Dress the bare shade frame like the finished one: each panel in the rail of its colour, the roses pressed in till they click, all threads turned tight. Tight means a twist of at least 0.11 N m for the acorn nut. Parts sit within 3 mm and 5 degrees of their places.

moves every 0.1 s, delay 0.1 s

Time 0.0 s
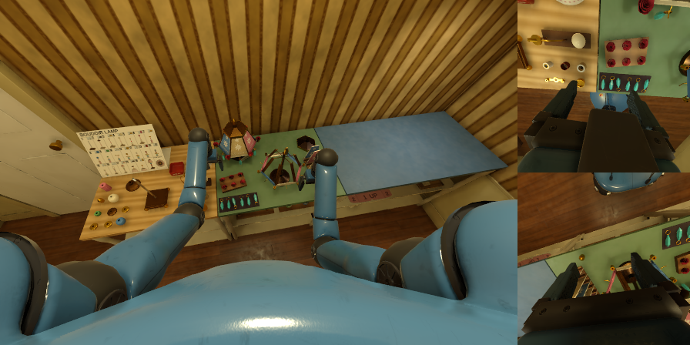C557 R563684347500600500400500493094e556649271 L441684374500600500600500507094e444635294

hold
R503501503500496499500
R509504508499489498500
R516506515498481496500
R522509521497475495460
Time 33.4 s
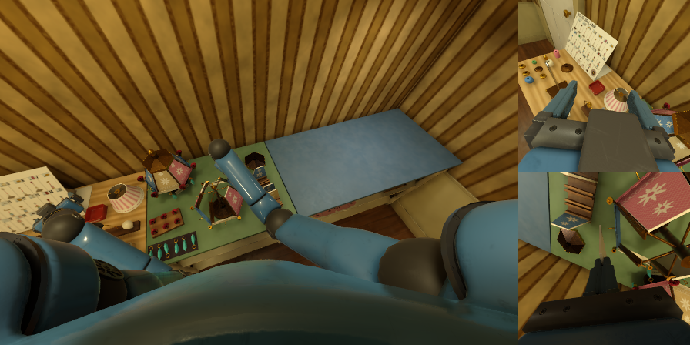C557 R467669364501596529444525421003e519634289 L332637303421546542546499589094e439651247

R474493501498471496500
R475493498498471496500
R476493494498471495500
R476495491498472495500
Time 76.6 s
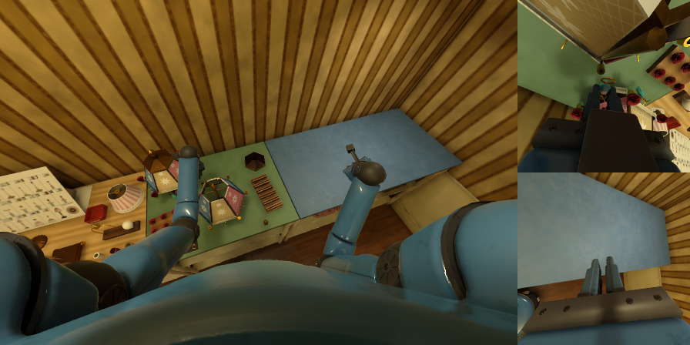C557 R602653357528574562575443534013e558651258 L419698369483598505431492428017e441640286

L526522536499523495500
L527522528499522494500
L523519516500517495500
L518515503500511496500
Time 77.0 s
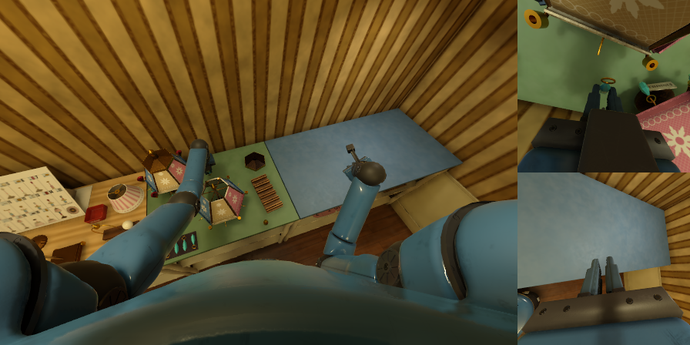C557 R602653357528574562575443534013e558651258 L430707385493599507410496457017e441628304

L512510496500506497500
L504503497500503499500
hold
hold
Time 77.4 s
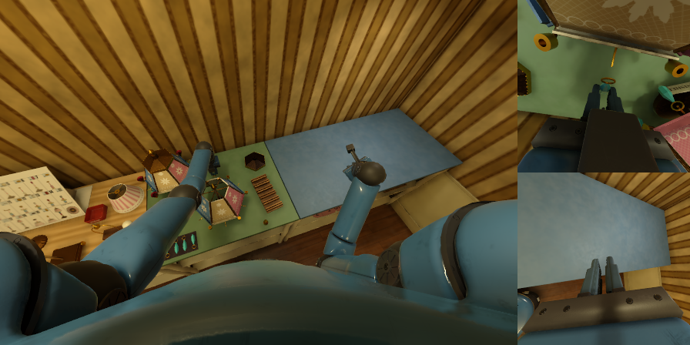C557 R602653357528574562575443534013e558651258 L436711386497600508405500468017e442626306

L500501499
L502503493
L505504488
L505505486
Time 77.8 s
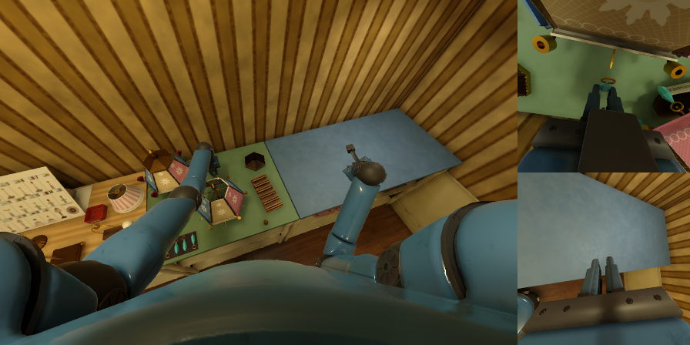C557 R602653357528574562575443534013e558651258 L436712384497600508405500468017e443627304

L504504488501500500500
L502504491
L501505494
hold
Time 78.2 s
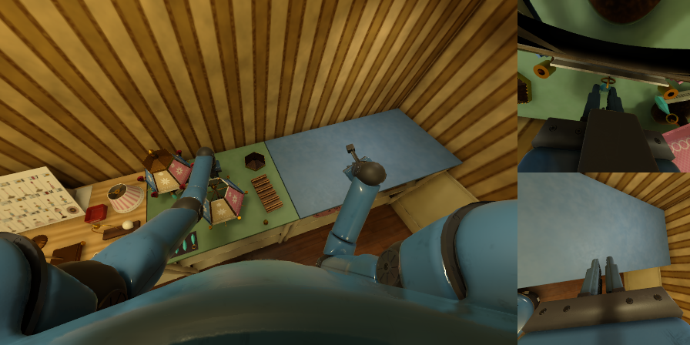C557 R602653357528573562575443534013e558651259 L438714380497600509405500468017e444633298

hold
hold
L500500500
L500500500500500500513
hold
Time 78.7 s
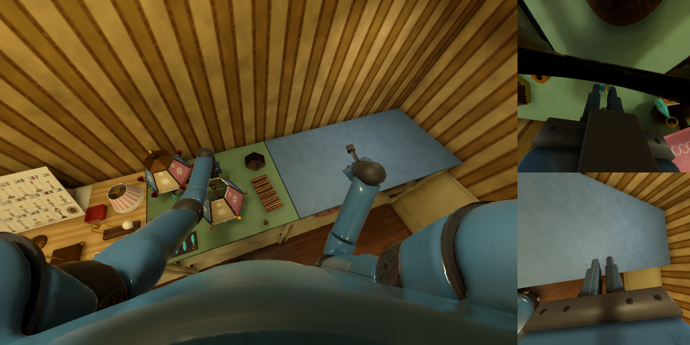C557 R602653357528573562575443534013e558651258 L438715379497600508405500468017e444633298

hold
hold
hold
hold
hold
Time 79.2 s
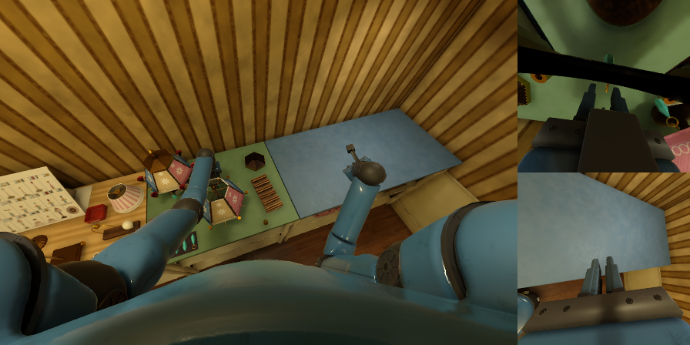C557 R602653357528574562575443534013e558651258 L438715379497600508405500468030e444633298

hold
hold
L498495508
L494490516500499500500
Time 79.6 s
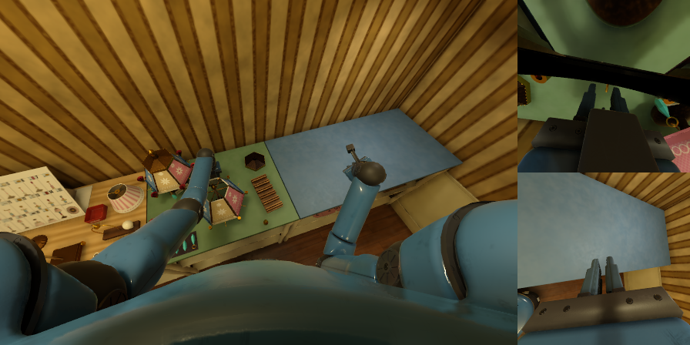C557 R602653357528574562575443534013e558651258 L438715379497600508405500468030e444633298

L488485517499496501500
L483482509498492502500
L477478491496485503500
L473477472495478505500
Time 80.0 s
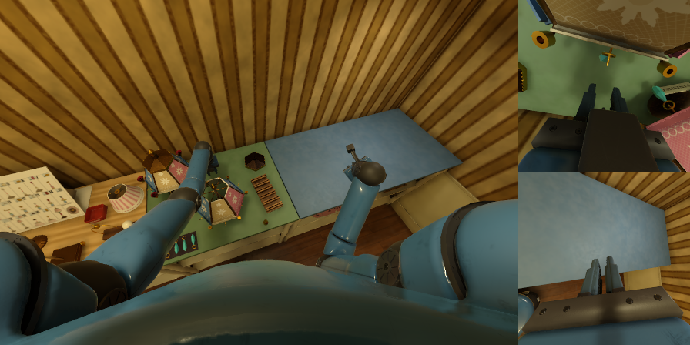C557 R602653357528574562575443534013e558651258 L433709385496600506407498462030e442627304

L473478459494475506500
L475479454494474506495
L476482452495474506500
L477486451495474506500
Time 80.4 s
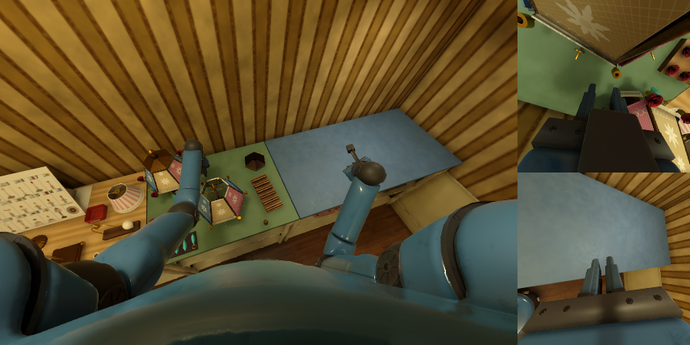C557 R602653357528573562575443534013e558651259 L422699370488599496427488433030e440636293

L477491451495473506500
L475496452495472506500
L473504455495471507500
L471510458494471507500
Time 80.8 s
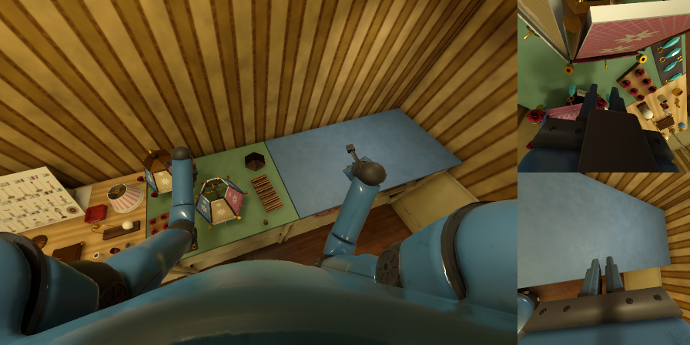C557 R602653357527574562575443534013e558651258 L411695349483597484461478411025e438643280

L471514462495472507500
L472516466495472508500
L475516468495472508500
L477514468496472508500
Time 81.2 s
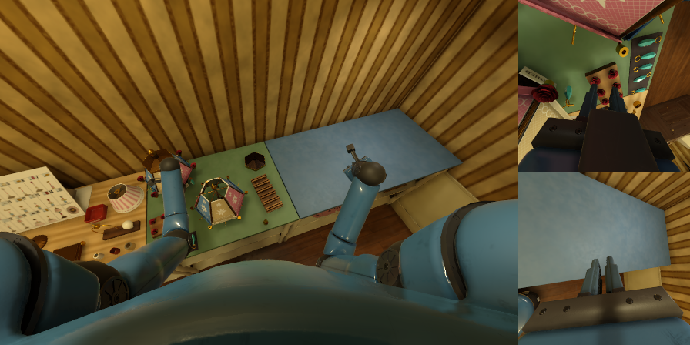C557 R602653357527573562575443534013e558651259 L400700334483594471499470404025e435645275

L479513468496472509500
L480512468496472509500
L481512468496472509500
L482512468496473510500
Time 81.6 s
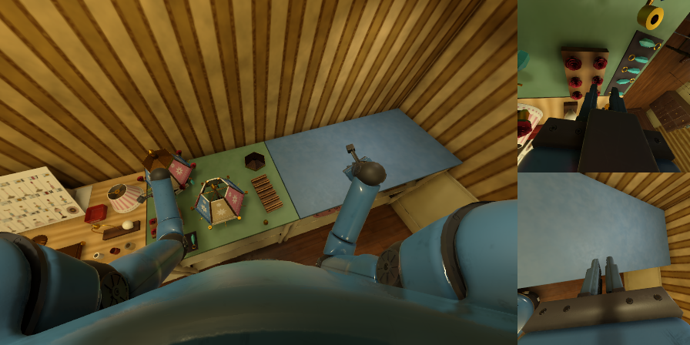C557 R602653357527574562575443534013e558651258 L389707318488589457548467419025e432645272

L483512468495473510500
L483513468495473510500
L484511468496473510500
L485509468495473510500
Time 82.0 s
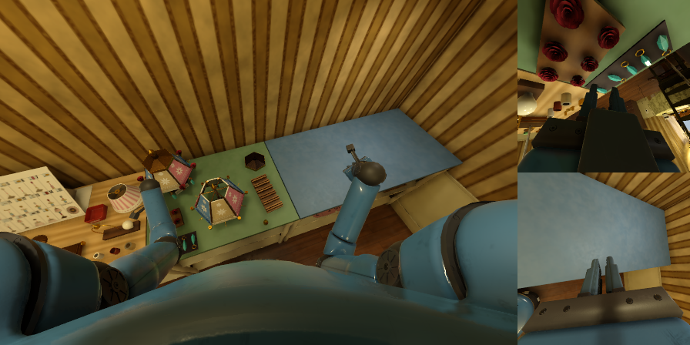C557 R602653357527574562575443534013e558651258 L381712304496585447581472449025e428645270

L487507468495472509500
L488504470495472509500
L489501471494473509500
L490500472494473509500
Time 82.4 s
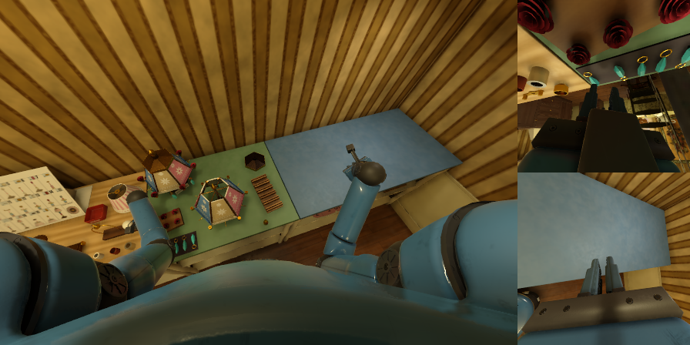C557 R602653357527574562575443534013e558651258 L376716290508581442598483490025e423645268

L491501474494474509500
L492503476494477508500
L495507481496483505500
L499511487497490503500
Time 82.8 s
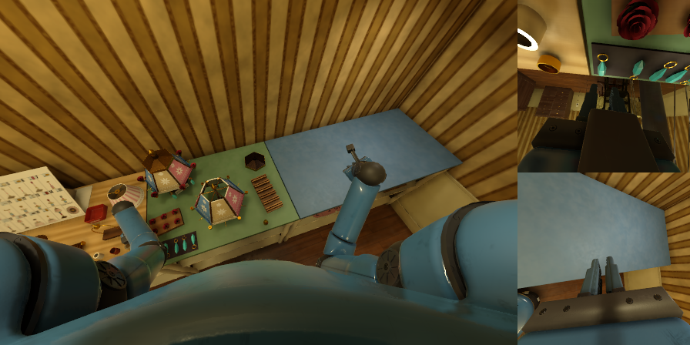C557 R602653357527574562575443534013e558651258 L371716278521577440596497529025e418644266

L500507494498495502500
L500502499
L500500500
hold
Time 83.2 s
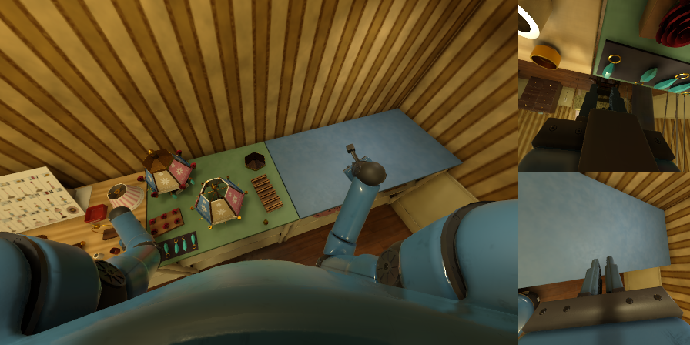C557 R602653357528574562575443534013e558651258 L371720274525576440592500539025e415643266

L500501500501501500500
L500507501501502500500
L501513501501503500500
L501514500
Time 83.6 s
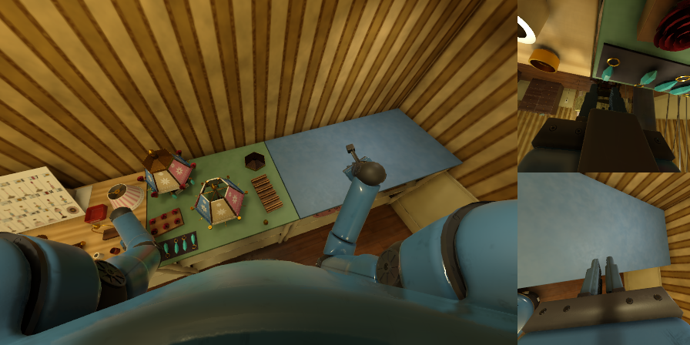C557 R602653357528573562575443534013e558651259 L371722275524577440593500537025e415643266

L502513498
L501511498
L501510498
L500506498
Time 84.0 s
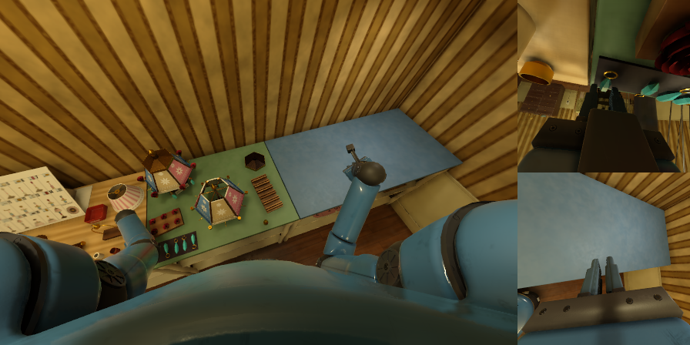C557 R602653357528574562575443534013e558651258 L372727274523577440593500536025e414642267

hold
hold
L501500500500500500487
hold
hold
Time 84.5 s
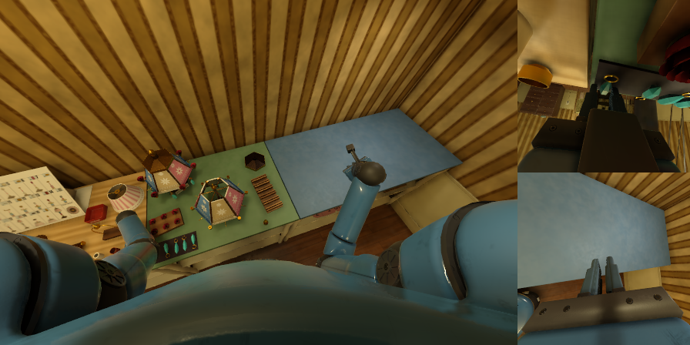C557 R602653357528574562575443534013e558651258 L372728274523577441593500536025e413641268

hold
hold
hold
L501490501
L504480504501499502500
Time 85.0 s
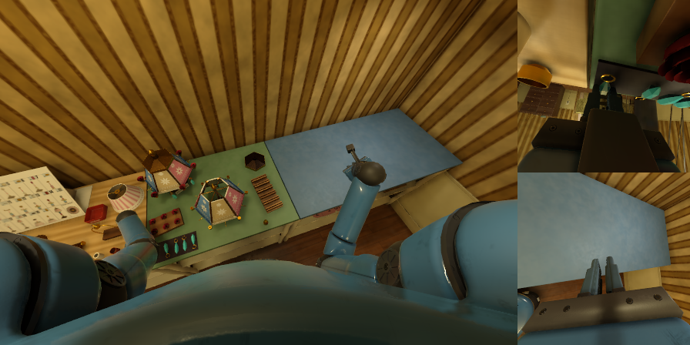C557 R602653357528574562575443534013e558651258 L372728274523577441593500536017e413641268

L516481514503496506500
L530486524506493511500
L539490529508491513500
L543491529509490512500
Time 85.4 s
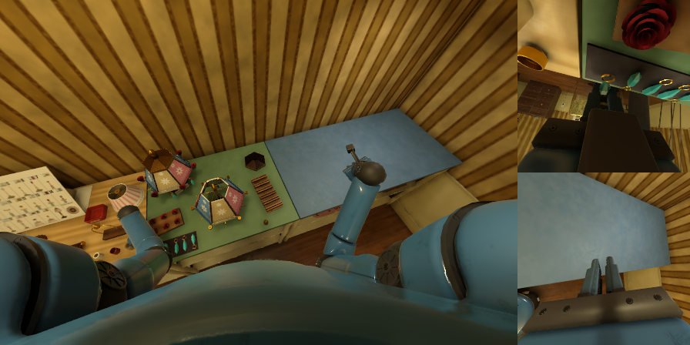C557 R602653357528573562575443534013e559651259 L379721280518582446591507541017e425647262

L545490527510489511500
L546489524511489510500
L546486520511490509500
L546483518512491508500
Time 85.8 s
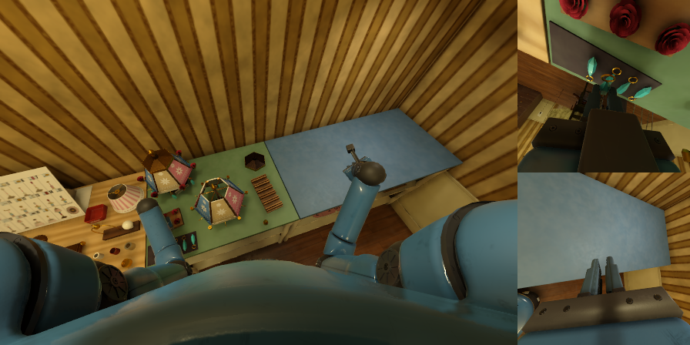C557 R602653357528574562575443534013e558651258 L398717291510591460581516556017e440651252

L547480515512491507500
L546477513512491506500
L545475511512492506500
L545474510512493506500
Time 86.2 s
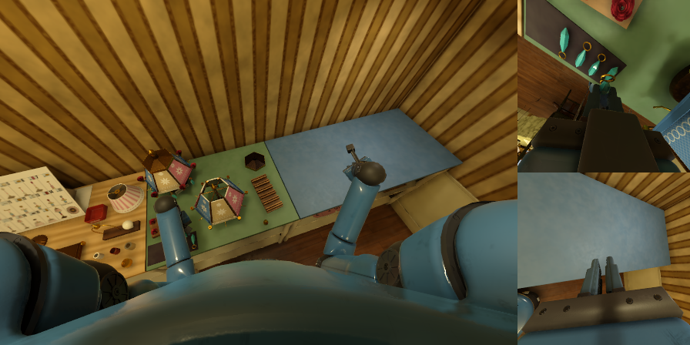C557 R602653357528573562575443534013e558651258 L418708298502597478571514569017e449652238

L545474508513493505500
L545474507514492505500
L546476506515490505500
L548478505515489504500
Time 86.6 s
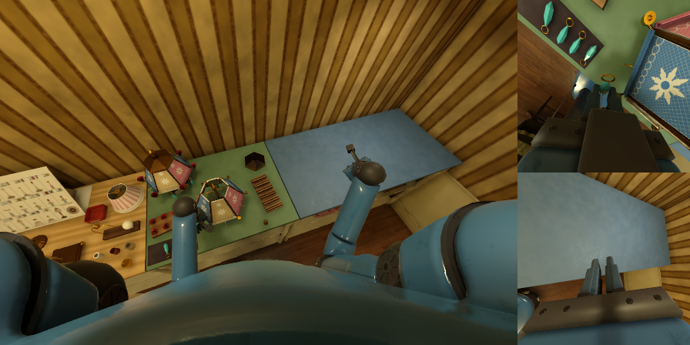C557 R602653357528574562575443534013e558651258 L437697302494600497562506578017e448650225

L548478506514490504500
L548479508513490504500
L548486511510491504500
L547495515507491504500
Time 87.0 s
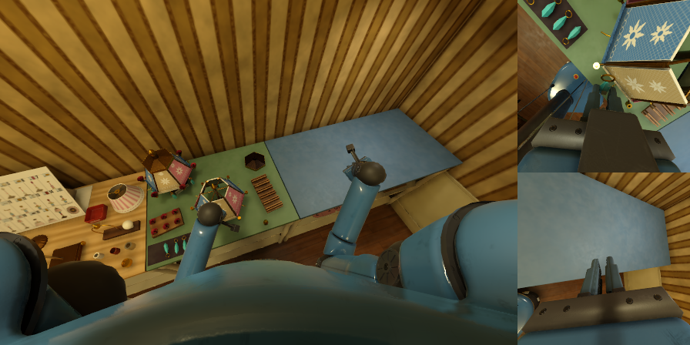C557 R602653357528573562575443534013e558651259 L455688304486598514551495586017e439649223

L545508520503491505500
L542519523501492506500
L538526524500492506500
L534530523500493506500
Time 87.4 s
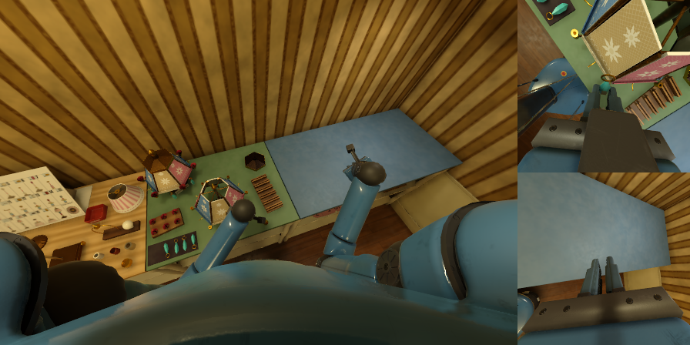C557 R602653357528573562575443534013e558651258 L477690313474595519538492592017e445652240

L531532522500493507500
L529533522499493508500
L524532521499493508500
L519531518499494508500
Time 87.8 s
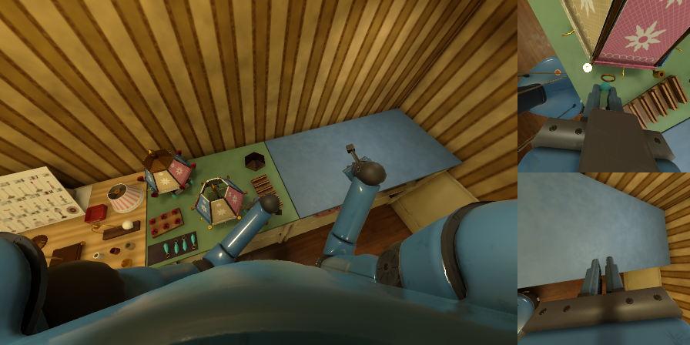C557 R602653357528573562575443534013e558651259 L491704323461591515528497596017e459650256

L509526514499495507500
L499518509500497504500
L495510504500499502500
L497503501
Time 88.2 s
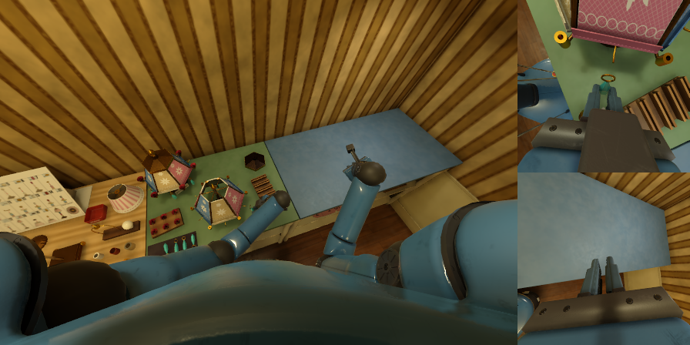C557 R602653357528574562575443534013e558651258 L495714329451587510521500598017e470645267

hold
hold
L493503502500499500500
L486505503
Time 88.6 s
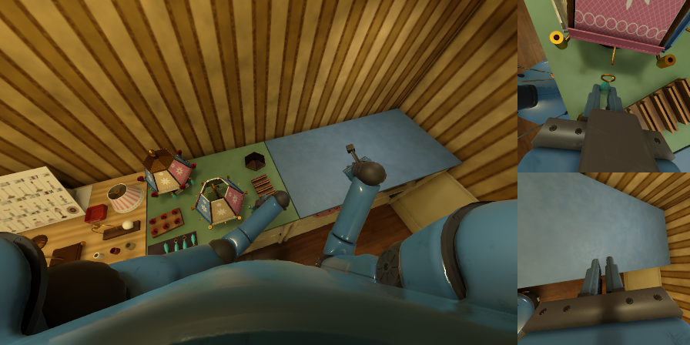C557 R602653357528573562575443534013e558651259 L495716330450586510521500598017e471645268

R500500500 L485505503
L487504502501500499500
L490505502
L494505501
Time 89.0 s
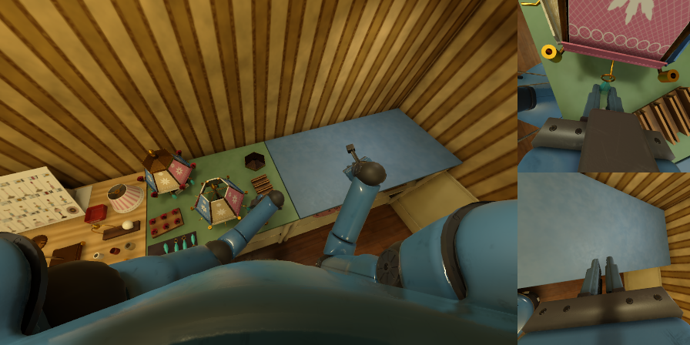C557 R602653357528574562575443534013e558651258 L489718331451586510520500598017e468646267

L497503500
L499501500
hold
hold
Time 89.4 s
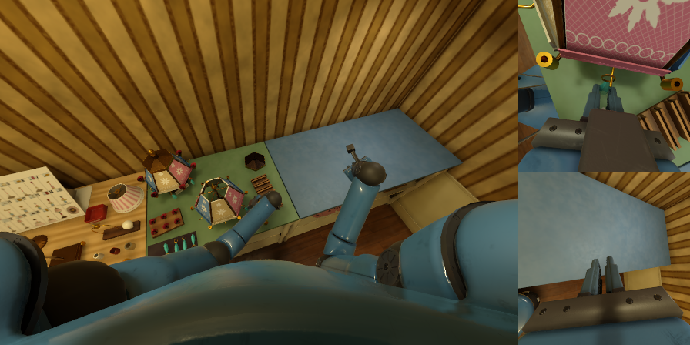C557 R602653357528574562575443534013e558651258 L487720332451586510520499598017e467646267

L500501500499500500513
hold
hold
hold
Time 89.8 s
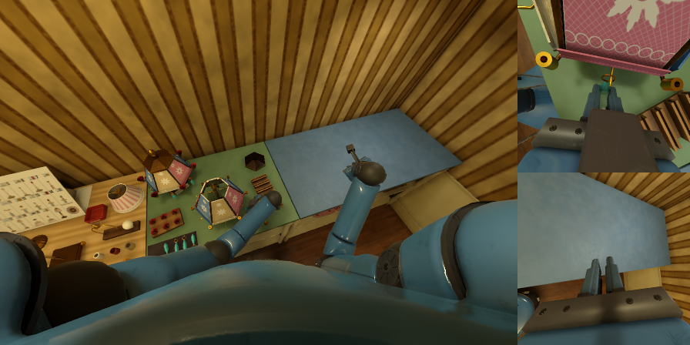C557 R602653357528573562575443534013e558651259 L487720332450586510519500598017e468646267

hold
hold
hold
hold
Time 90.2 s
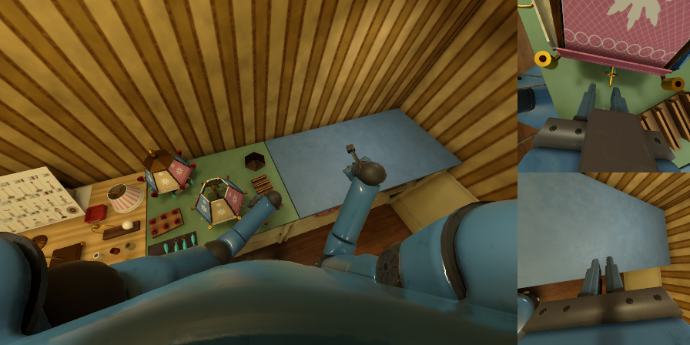C557 R602653357528574562575443534013e558651258 L487720332450586510520500598030e467646267

hold
hold
hold
hold
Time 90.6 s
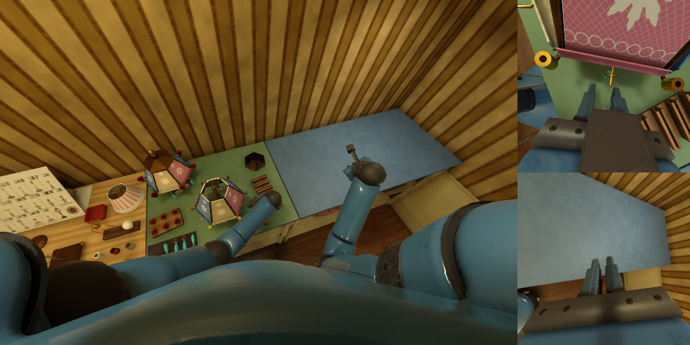C557 R602653357528573562575443534013e558651258 L487720332451586510519500598030e467646267

hold
hold
hold
hold
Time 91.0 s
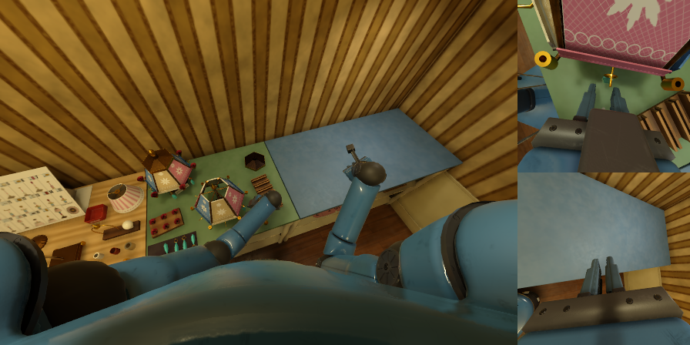C557 R602653357528574562575443534013e558651258 L487720332451586510520500598030e467646267

hold
hold
hold
hold
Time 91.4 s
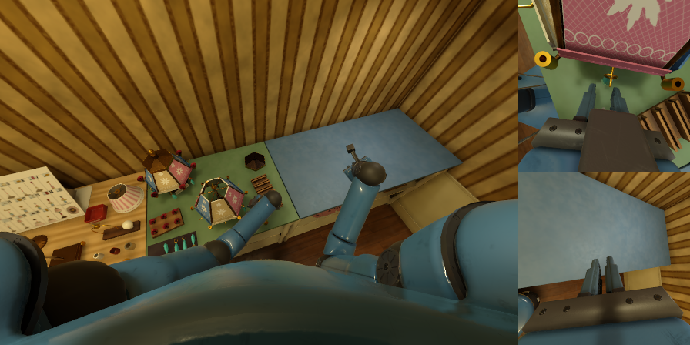C557 R602653357528574562575443534013e558651258 L487720332450586510520500598030e467646267

hold
L509495498501500500500
L518489495
L522485492501498498500
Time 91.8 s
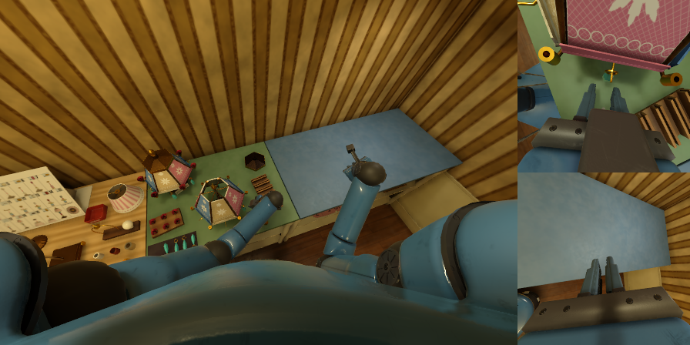C557 R602653357528574562575443534013e558651258 L490718331450586510519499598030e468646267

L519482488501494495500
L508478481502488489500
L495475475503483484500
L483473471503480481500
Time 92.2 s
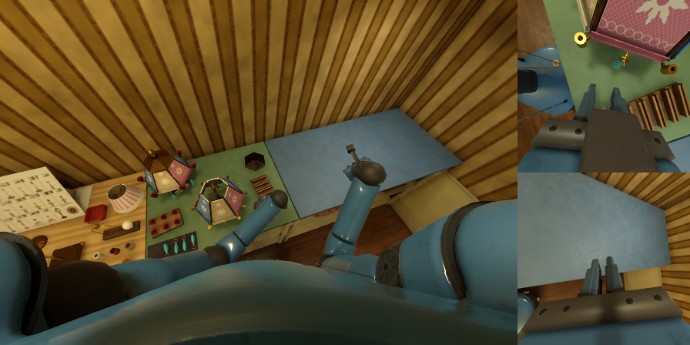C557 R602653357527574562575444534013e558651258 L495710324460591507506495600030e466647263

L477472468503480480495
L472472469503480481500
L469472473503481483500
L466472478503481485500
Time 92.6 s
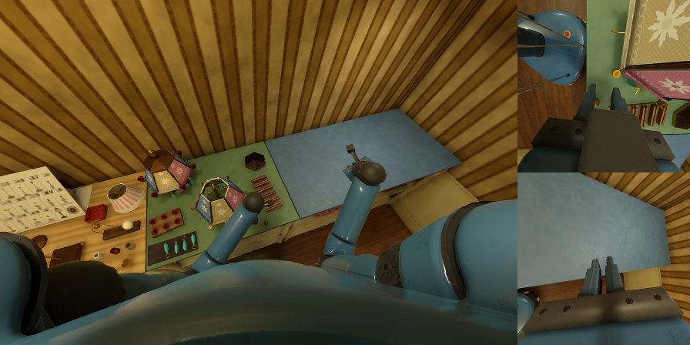C557 R602653357528573562575443534013e559651259 L486697312487599504475493597030e450652247

L464471483503481486500
L460471489503481487500
L458473494503481489500
L455476500504481490500
